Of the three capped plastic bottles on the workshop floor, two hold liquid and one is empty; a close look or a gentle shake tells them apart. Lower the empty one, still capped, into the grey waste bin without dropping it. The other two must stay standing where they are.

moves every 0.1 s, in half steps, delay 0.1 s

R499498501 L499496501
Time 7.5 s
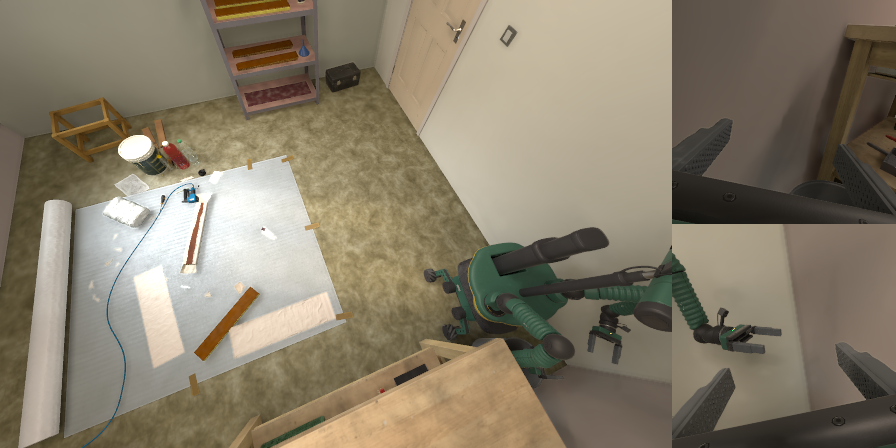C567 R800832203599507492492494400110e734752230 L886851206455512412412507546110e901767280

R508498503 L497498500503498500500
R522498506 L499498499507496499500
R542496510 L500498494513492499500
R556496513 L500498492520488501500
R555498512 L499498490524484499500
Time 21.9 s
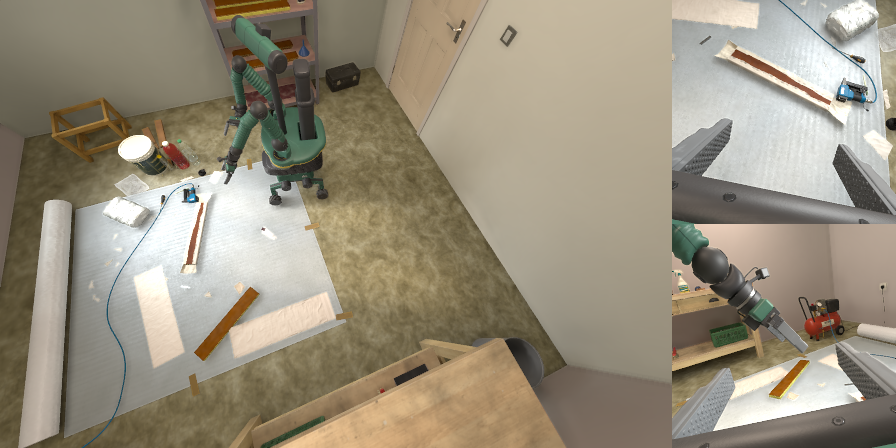C567 R326831563490507401401494510110e350751637 L314852490445581482469500595110e399739523

B545457489
B543459490
B541461490
B540462490
B539463491
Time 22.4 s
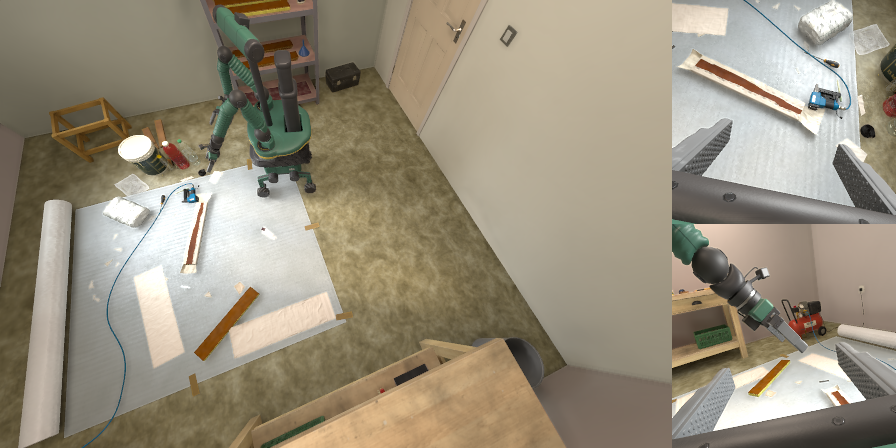C567 R297831586486507401401494514110e324751659 L282852513444581484473500596110e368739544

B537465491
B534467491
B532470492
B530472493
B528473493
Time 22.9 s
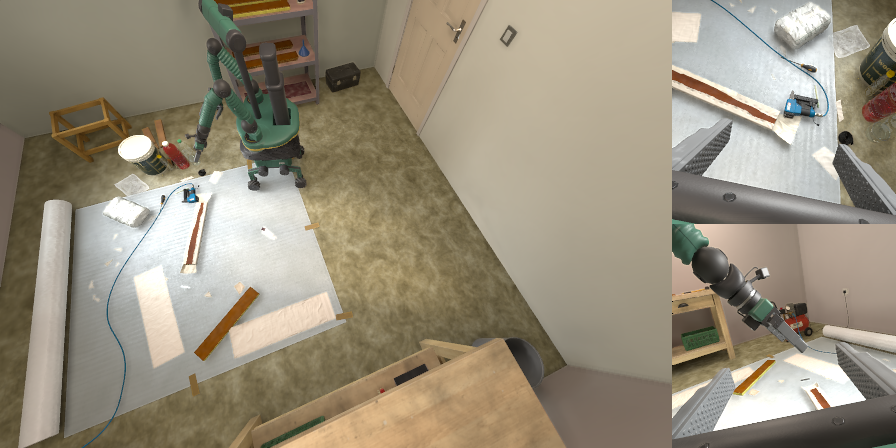C567 R274831606483507402402494517110e304751677 L256852534443581486476500597110e344739561

B526475494
B524478494
B522480495
B519483496
B516485496
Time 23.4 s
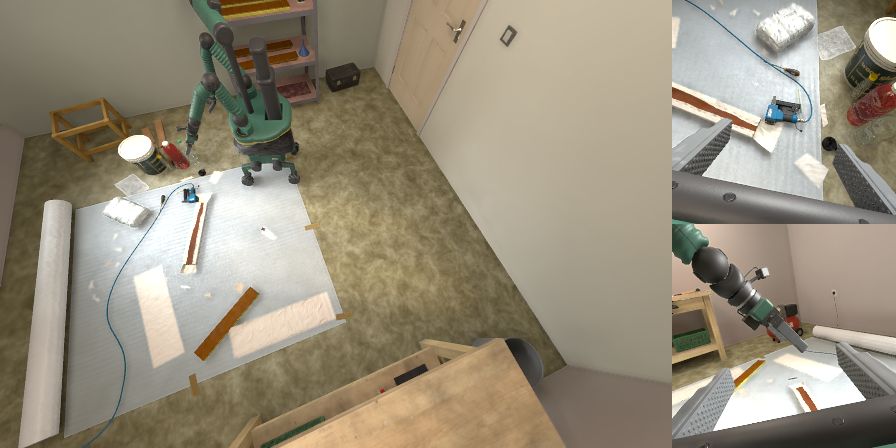C567 R257832620480507402402494519110e290751691 L239852549443581487478500598110e327739573

B513487496
B510490497
B508492498
B506494499
hold
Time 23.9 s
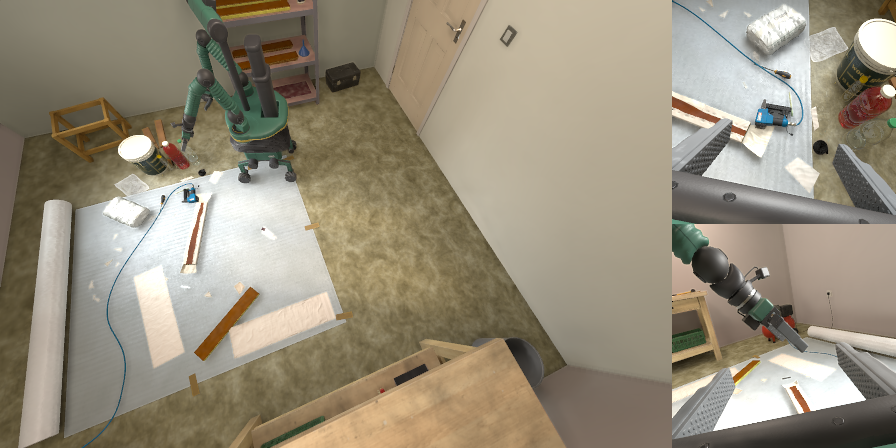C567 R250831627479507402402494521110e284751698 L230852556443581488479500598110e319739580

hold
hold
hold
hold
hold
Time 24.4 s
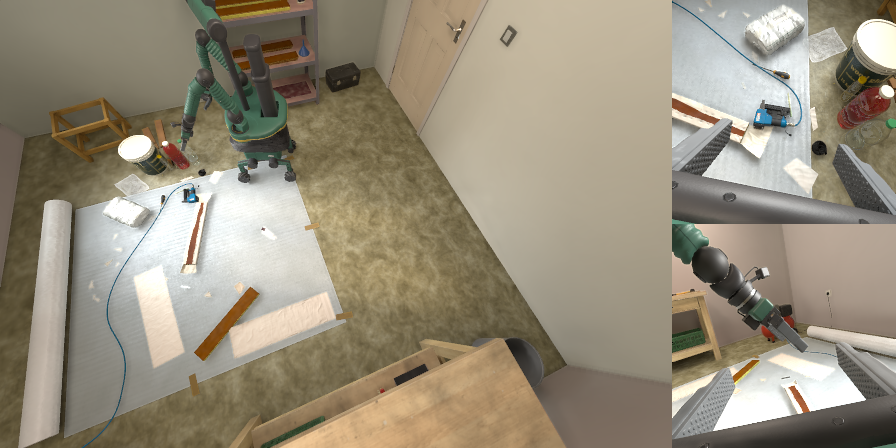C567 R249831628479507402402494521110e283751698 L230852556443581488479500598110e318739580

hold
hold
B504497499
B511493498
B520487496
B528481494
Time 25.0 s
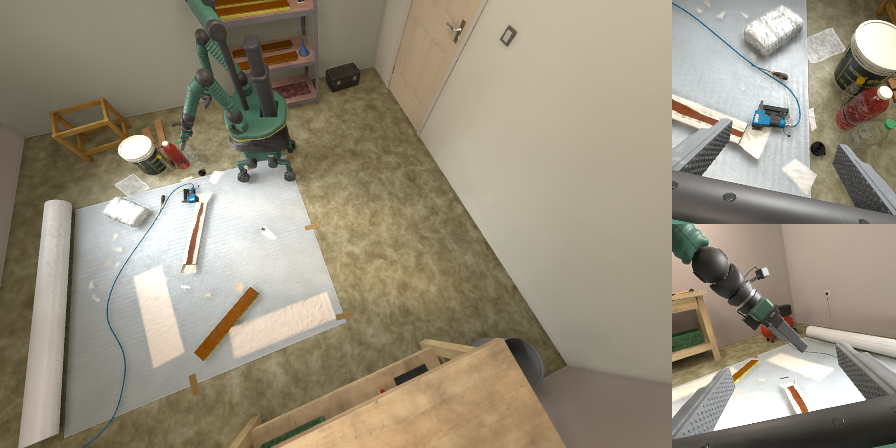C567 R247831629479507403402494521110e281751700 L227852558443581488480500598110e316739582

B535476493
B541473492
B546469490
B550466489
B553464489
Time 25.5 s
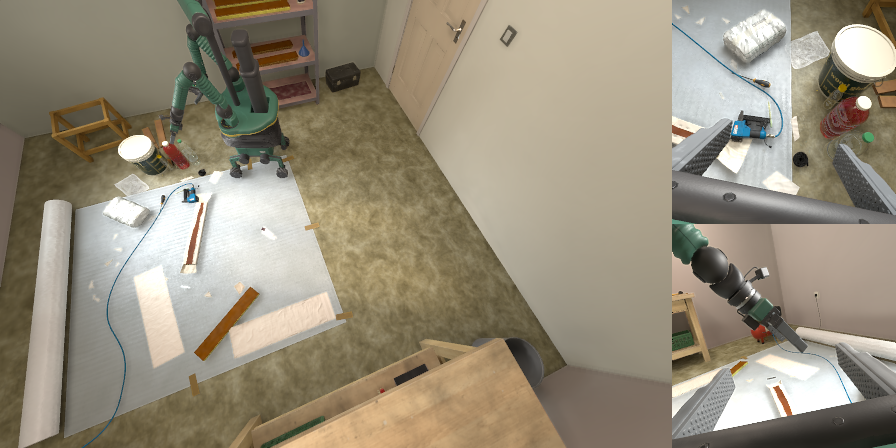C567 R226831645476507403403494524110e262751714 L204852574443581490483500599110e293739595

B554464489
B554464489
B553464489
B551465489
B548468490
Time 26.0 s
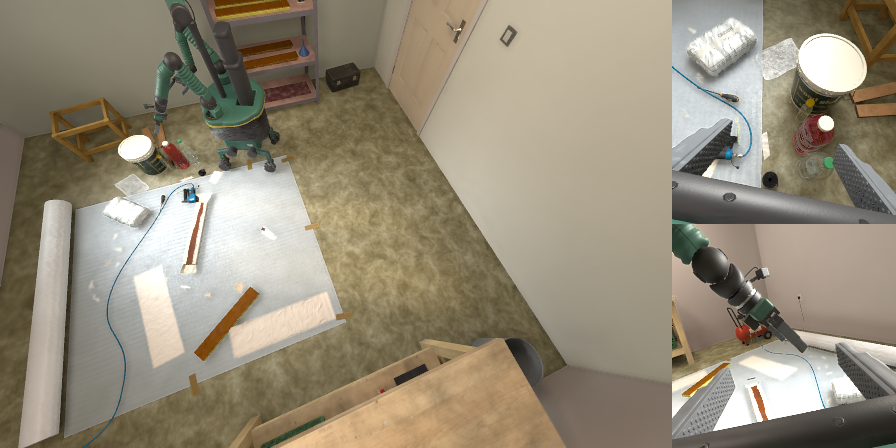C567 R195832668472507404404494528110e234751737 L170852599442581493487500599110e260739616

B542472491
B536476493
B529481494
B522486495
B513491497
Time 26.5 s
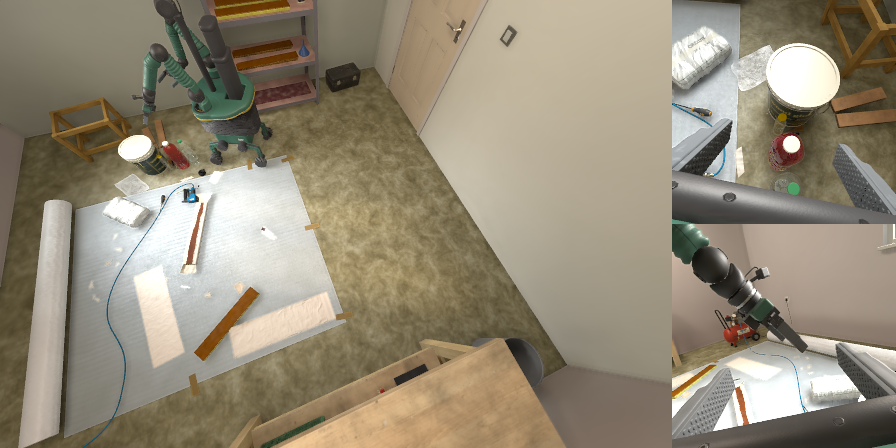C567 R173832687469507405405494531110e215751754 L146852619442581494490500600110e237738633

B505496499
hold
hold
hold
hold
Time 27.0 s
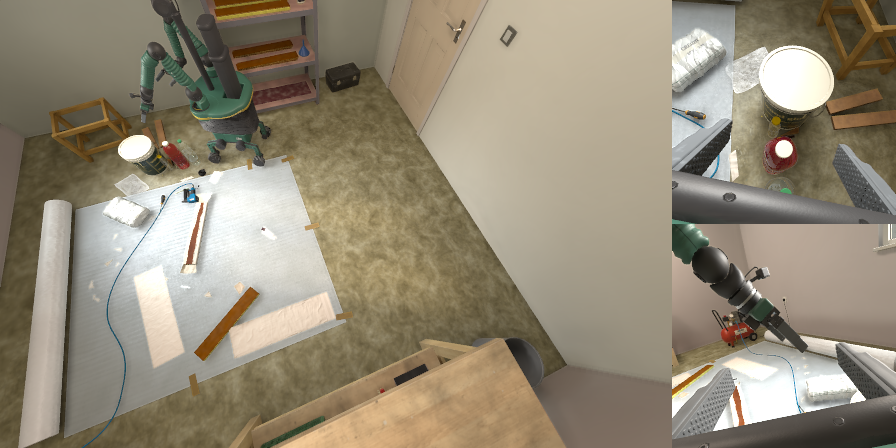C567 R170831690468507405405494532110e212751756 L142852621442581495491500600110e234738636

hold
hold
hold
R501500499 L501502499
R501508499e497512503 L501510499e496510498
R501518499e499524501 L501520499e496522498
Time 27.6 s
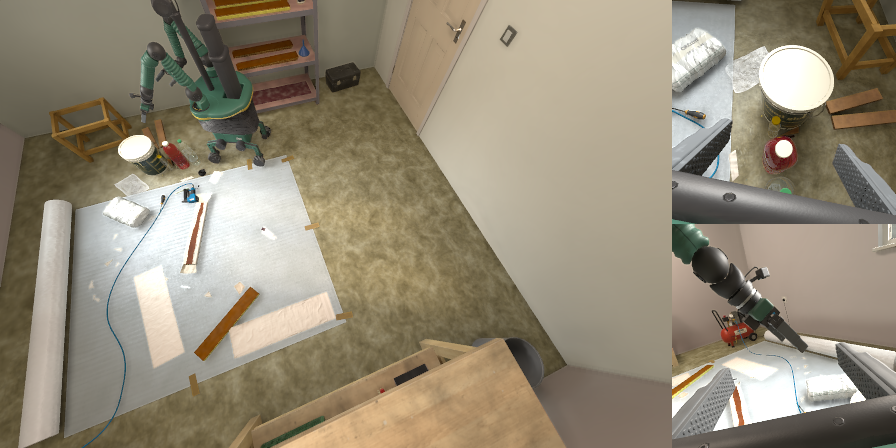C567 R170832690468507406405494532110e211751757 L142852622442581495491500600110e233738636

R501530499e500534500 L501530499e499534499
R501538499e497542500 L501540499e497542497
R501546499e493550504 L501550499e492546494
R501554499e484556507 L503558500e485548490
R501550499e489552505 L501552499e489546494
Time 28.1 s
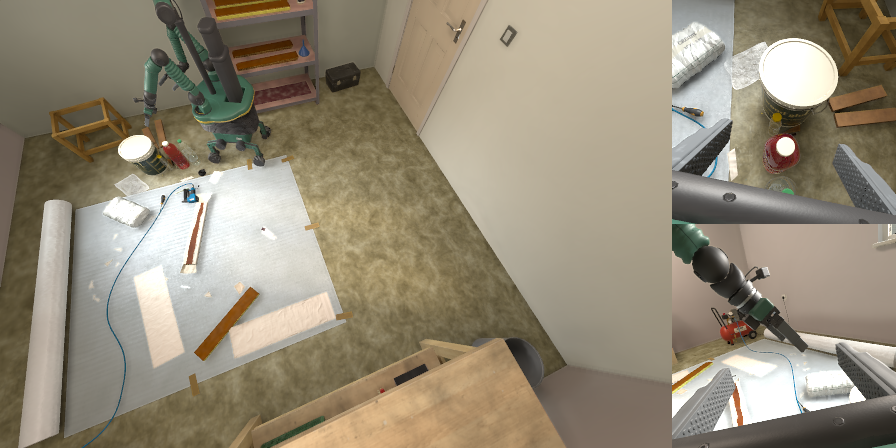C567 R170842690468507406405494532110e211760757 L142863622442582495491500600110e233747635

R502542496e496546501 L501544499e494544500
R503538497e500542500 L501538499e499542501
R501540499e497544500 L501540499e499542499
R501540499e499544501 L501540499e499542499
R501540499e499544501 L501542499e496544498
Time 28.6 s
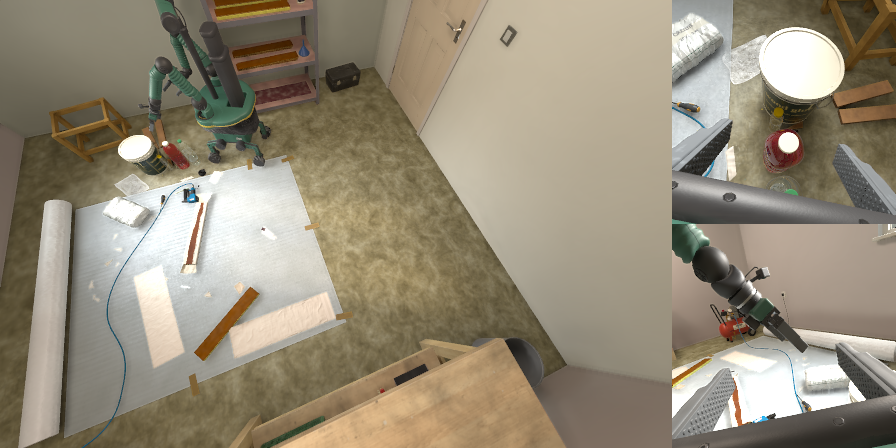C567 R170854690468507406405494532110e210772757 L142875622442582495491500600110e232759635

R501542499e497546503 L501542499e496544498
R501540499e499544501 L501540499e499544499
R501540499e499544501 L501540499e499544499
R501540499e499544501 L501540499e497544500
R501542499e497544500 L501542499e496544498
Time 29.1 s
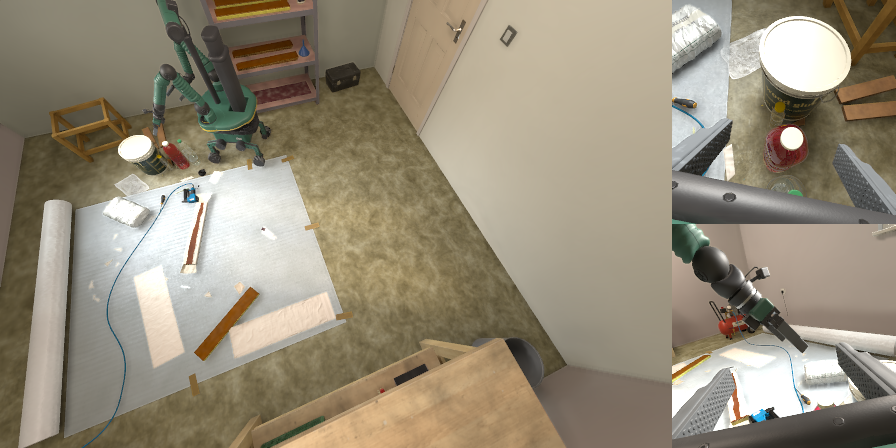C567 R170866690468507406405494532110e210783757 L142886621442581495491500600110e232770635

R501540499e499544501 L500540500e497542500
R501540499e499544501 L501542499e497544497
R500542500e496546501 L501544499e496544498
R501540499e499544501 L501542499e497544500
R501540499e499544501 L501540501e499544499
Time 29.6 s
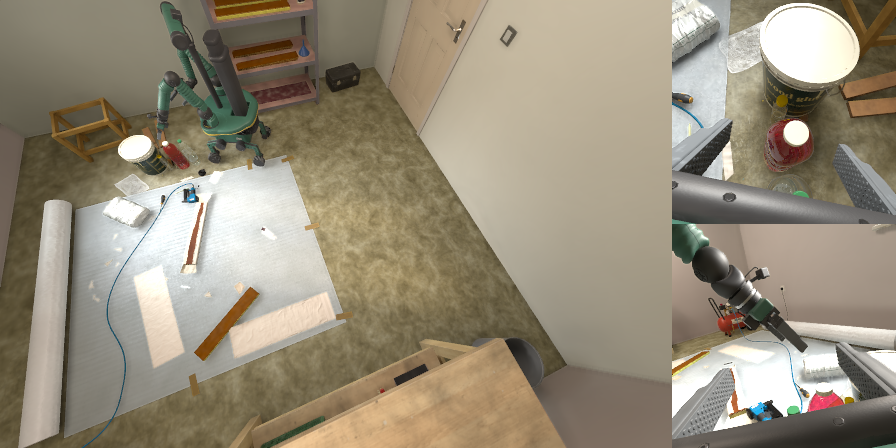C567 R170877690468507406405494532110e210795757 L142898621442582495491500600110e232782635

R501538499e500542500 L501538499e500542500
R501532499e506536497 L501532499e506540503
R501520499e509526497 L501520499e507532504
R501508499e504514499 L501508499e501516501
Le496504498
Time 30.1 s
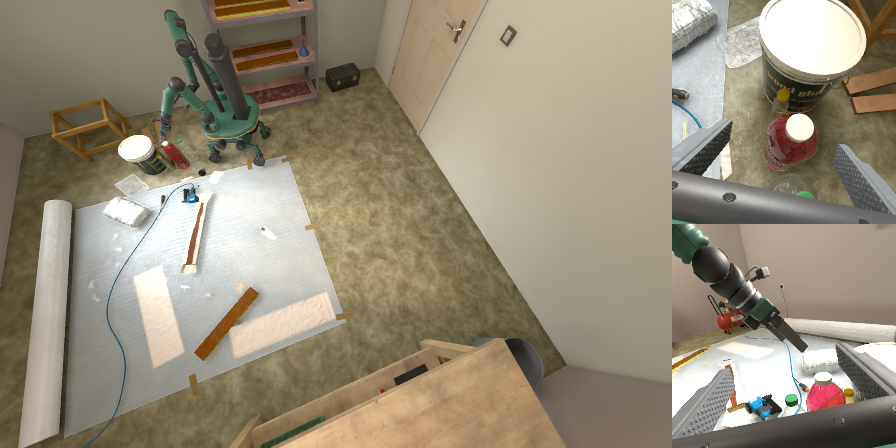C567 R170885690468507406405494532110e211804757 L142906622442581495491500600110e234792636

hold
hold
hold
L487508493500502497495
L474514486500506494484
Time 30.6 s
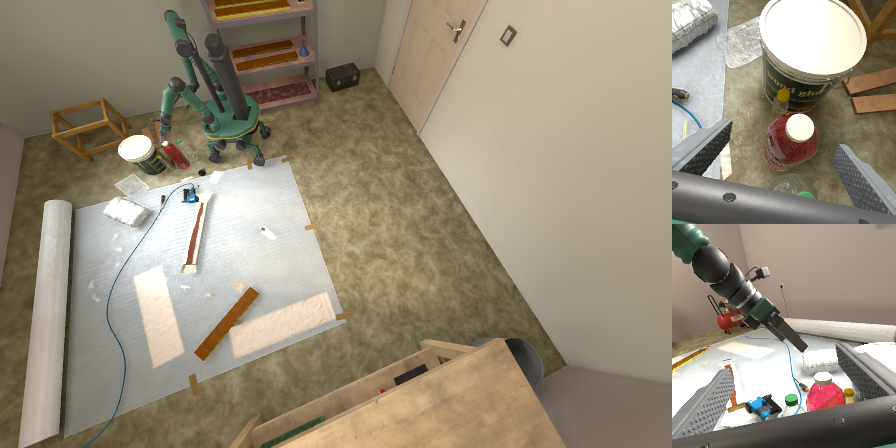C567 R170885690468507406405494532110e211805757 L142906621442582495491500600110e234792636

L457524477500510489500
L443532469499514484485
L430546464496520479500
L425554464497522476483
L426558468497522476500
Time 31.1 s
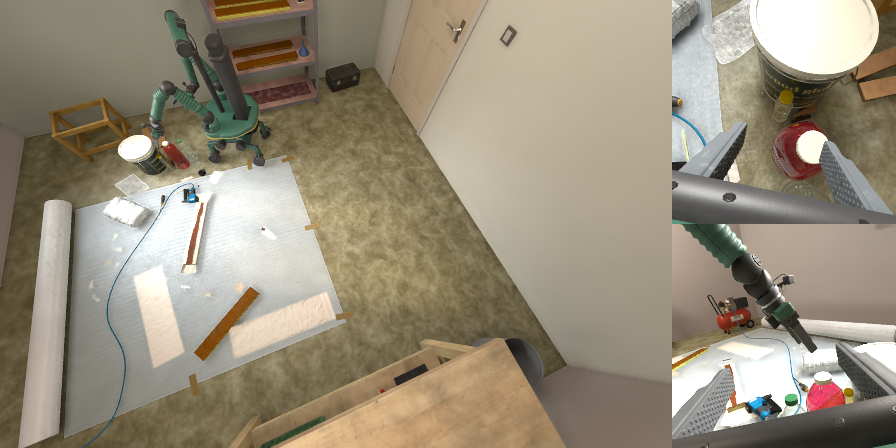C567 R170885690468507406405494532110e212805757 L127915614454589501504501600074e215799634

L429562474497524476492e394584487
L430568481498520480500
L432574489500514486500
L438582501500508492500
L444588511500504497500
